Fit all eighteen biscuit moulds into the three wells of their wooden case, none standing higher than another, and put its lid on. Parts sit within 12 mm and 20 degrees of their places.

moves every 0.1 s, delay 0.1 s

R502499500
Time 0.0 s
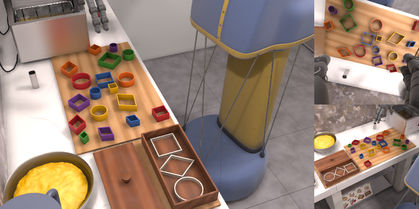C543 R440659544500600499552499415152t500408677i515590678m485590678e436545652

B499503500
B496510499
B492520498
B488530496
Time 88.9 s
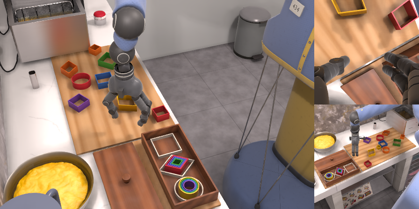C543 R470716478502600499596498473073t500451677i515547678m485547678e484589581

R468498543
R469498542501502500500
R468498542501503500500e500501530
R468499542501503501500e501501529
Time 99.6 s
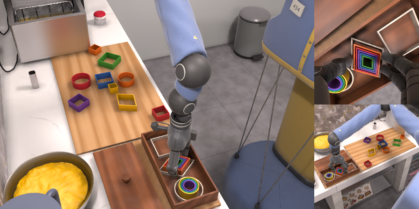C543 R514726432499600502530498595061t500458676i515541678m485541678e499591527

R499480506m500510500
R495477515e498483515
R488481530500499499500t500498500
R483489543500498499500
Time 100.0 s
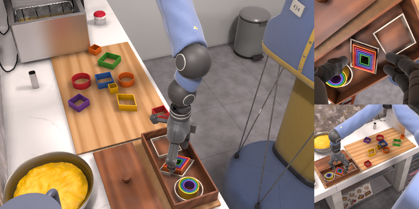C543 R513719435499600502530498596081t500448676i515551678m485550678e499586531

R480496549
R479498550501498500500
R480499549501498500500e488495544
R481499549501498500500e489495545
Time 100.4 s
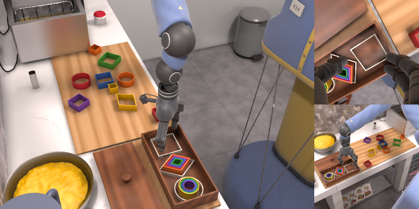C543 R505716455499600502527498596082t500447676i515551678m485551678e492583550

R481499549e490497547
R480498549501498499500e491499548
R480499550e493499548
R480498549500498500500e495500548
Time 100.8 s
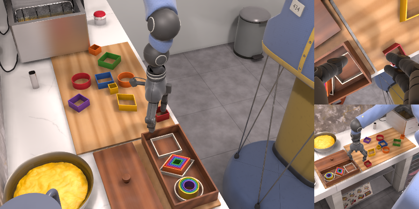C543 R496717476499600502524498597082t500447676i515551678m485551678e488581571

R480499549500498500500e497500548
R480498549e499500548
R481498549501499500500e500503547
R481499549501498500500e497518554
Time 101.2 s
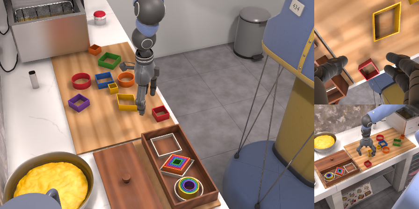C543 R486716500500600502522499598082t500447676i515551678m485551678e487580598

R480499549501498500500e499519555
R480499550501498499500
R481498549
R481499548500498500500
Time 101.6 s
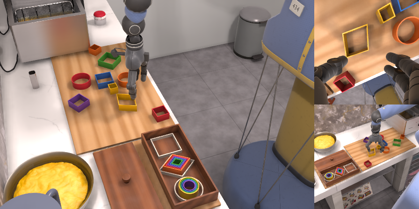C543 R478716519500600502519498598082t500447676i515551678m485551678e488585615

R481500546e510504543
R483502543501499500500
R487506534501499500500
R490510525
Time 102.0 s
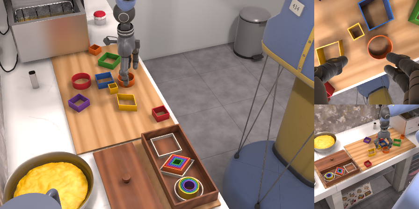C543 R470717539501600502517498599082t500447676i515551678m485551678e492587634

R494510515
R498507506501499501500e498513506
R501503501
R502501500500500500500
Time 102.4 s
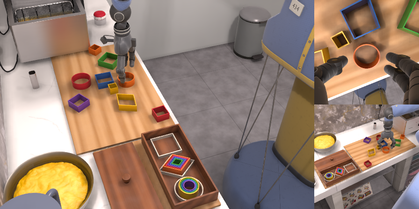C543 R466721546501600502515498599082t500447676i515551678m485551678e493591640

R501498499
hold
hold
hold
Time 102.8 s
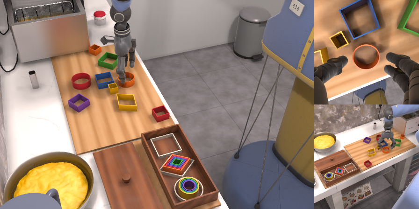C543 R467722546501600502516498599082t500447676i515551678m485551678e493592640

hold
hold
R501498499
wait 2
R502499499
R502503499t500505500i500495500m500495500
R501510499
R501514499t500505500i500495500m500495500
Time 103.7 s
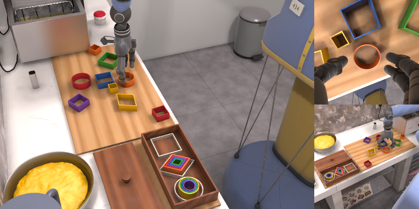C543 R467722546501600502515498599080t500448676i515551678m485551678e493592640

R501514499t500505500i500495500m500495500e496515500
R502509500t500505500i500495500m500495500e497514501
R502503500t500505500i500495500m500495500e499508503
Rt500505500i500495500m500495500e500504503
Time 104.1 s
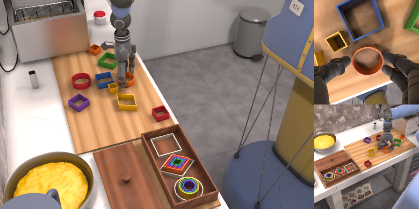C543 R466728546501600502516498599067t500455676i515544678m485544678e491597639

Rt500499500i500499500m500499500
Rt500503500i500498500m500498500
Rt500504499
Rt500505499i500497499m500497499
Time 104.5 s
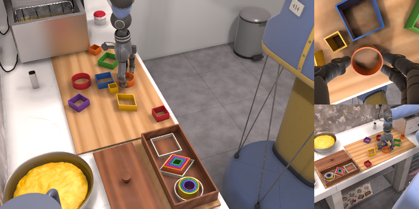C543 R467728546501600502516498599064t500456677i515542678m485542678e491597639

hold
hold
R501493500i500497500m500497500
R502486499
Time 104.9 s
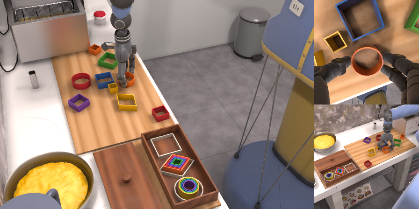C543 R467728546501600502516498599063t500457676i515542678m485542678e491597639

R503475496
R505467490500501500500
R510469476500503500500e498486485
R516476461500503500500e493487471
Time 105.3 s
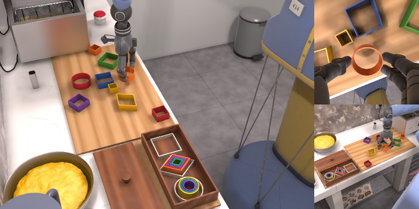C543 R468718543500600501517499599063t500457676i515542678m485542678e493593640

R521486452500503499500e490491462
R522494450499504499500e490495460
R522498450499504499500
R522498450499504499500
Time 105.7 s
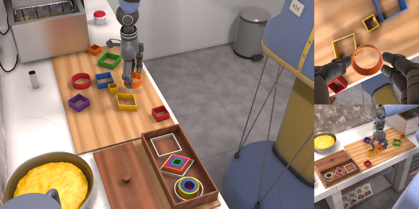C543 R477713520502600501523499597063t500457676i515542678m485542678e488588620

R522499450498504500500
R522499449498504500500e493502457
R522498449499503500500e495500454
R522498449499503499500e496502454
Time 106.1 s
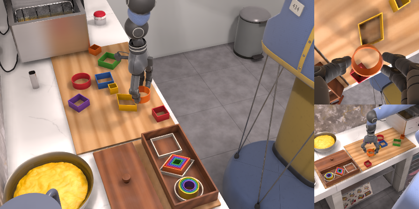C543 R486713499502600499528500596063t500457676i515542678m485542678e485588600

R523500449498504499500e497506457
R522499449498504500500e499505456
R522499450499503500500e500506455
R522498450499503499500e502506456
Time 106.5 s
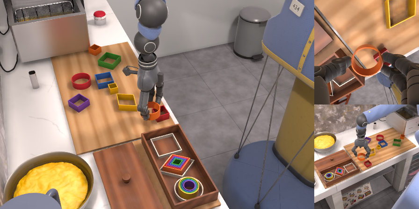C543 R493713480503600498533501595063t500457676i515542678m485542678e484589585

R522499450498504499500e503508457
R522498449498504500500e505507456
R522498449499504500500e507507454
R522499450499503500500e509507454
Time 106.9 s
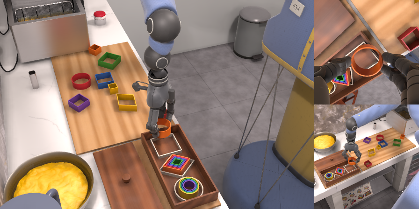C543 R503713455504600497538502592063t500457676i515542678m485542678e487591560

R522499449498503500500e510508456
R522499449498504500500e512508456
R522499450499504499500
R522499450499504499500
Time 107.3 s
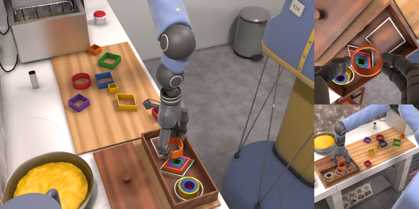C543 R512713434505600495543502590063t500457676i515542678m485542678e492593540

R521500452498503500500
R520501455498503500500
R517503463499503500500
R513506472499502500500
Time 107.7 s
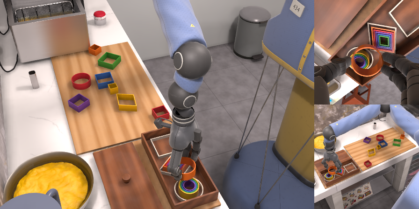C543 R520714415506600494548502588063t500457676i515542678m485542678e499597523

R508508485499501500500
R503507495
R501504500
hold
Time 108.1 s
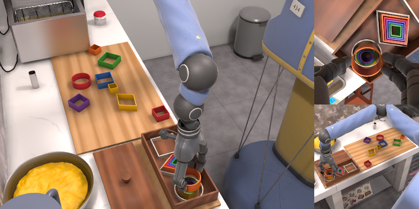C543 R521717411506600493548503587063t500457676i515542678m485542678e500600520

hold
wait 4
R501500501
hold
R501499500
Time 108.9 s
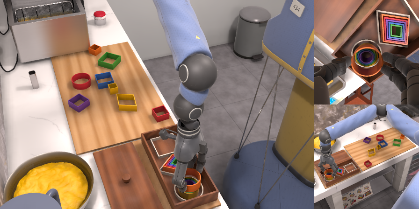C543 R521718411506600493548503588063t500457676i515542678m485542678e500600520

hold
hold
R501499500499500500500
R501500499
R502502499499500500500e500502499
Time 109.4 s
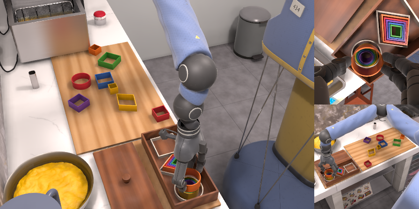C543 R521718411506600493548504587063t500457676i515542678m485542678e500600521

R503504498
R503504497502500501500
R502504496504500502500
R502505496505500502500
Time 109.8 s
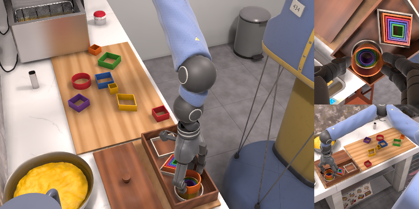C543 R522719411506600493548503588063t500457676i515542678m485542678e500601519

R503508498506500502500
R502510499505500502500
R502511499503500502500
R501509500
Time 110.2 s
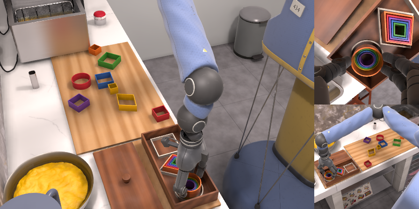C543 R522723410503600500548498588063t500457676i515542678m485542678e505601512

R501506500
R501503500
hold
hold
